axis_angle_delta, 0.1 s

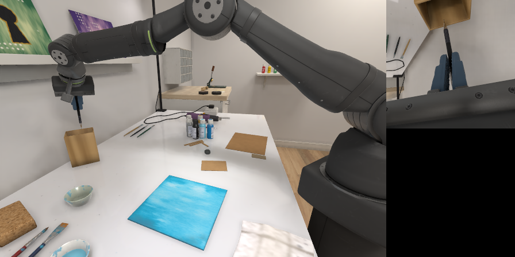R 589 -665 974, 7 -60 -80, 100 5 5, 7. Camera 550 112 1116, -47 -81 -34, -86 50 -1

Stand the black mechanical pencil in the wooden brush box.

position: 0.2 -0.9 -4.1; rotation: -0.93 -0.32 0.20 0.4; gripper: 0.0
